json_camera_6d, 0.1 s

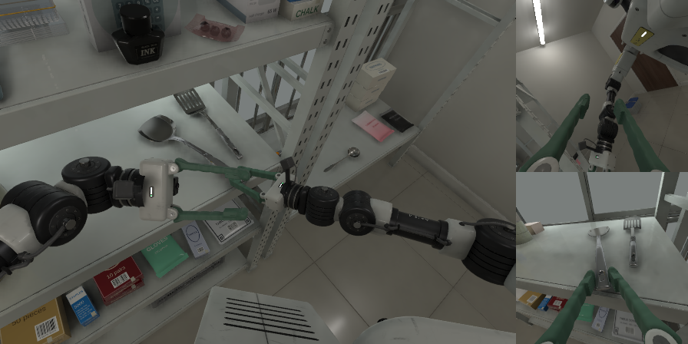R -54 12 840, -83 -27 49, 54 -61 58, 25. L -30 37 506, 100 6 -1, -6 99 14, 49. Camera 699, 15 -60 -78
{"right": {"position": [-0.054, 0.012, 0.840], "rotation": [-0.141, -0.741, -0.657, 0.541, -0.613, 0.576], "gripper": 0.025}, "left": {"position": [-0.030, 0.037, 0.506], "rotation": [-0.016, 0.138, -0.990, -0.063, 0.988, 0.139], "gripper": 0.049}}

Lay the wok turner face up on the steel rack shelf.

{"right": {"position": [-0.082, -0.005, 0.849], "rotation": [-0.145, -0.741, -0.656, 0.548, -0.612, 0.570], "gripper": 0.000}, "left": {"position": [-0.030, 0.038, 0.506], "rotation": [-0.016, 0.138, -0.990, -0.062, 0.988, 0.139], "gripper": 0.049}}
